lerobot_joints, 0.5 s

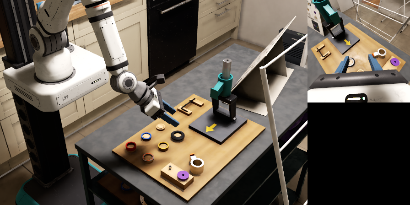R joints 3 33 123 102 35 34, 597 96 153, 47 54 -70, 75 -66 0, 59. Torso joints 568. Base. Camera 1266 -724 969, -55 60 -58, 74 67 -2
{"j1.pos": 3.3, "j2.pos": 33.1, "j3.pos": 123.2, "j4.pos": 102.1, "j5.pos": 35.4, "j6.pos": 33.5, "grip.pos": 54, "t1.pos": 568.2, "forward.pos": 0.0, "left.pos": 0.0, "turn_left.pos": 0.0}

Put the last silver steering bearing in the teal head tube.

{"j1.pos": 13.2, "j2.pos": 39.5, "j3.pos": 129.9, "j4.pos": 119.5, "j5.pos": 38.1, "j6.pos": 13.2, "grip.pos": 54, "t1.pos": 568.2, "forward.pos": 0.0, "left.pos": 0.0, "turn_left.pos": 0.0}
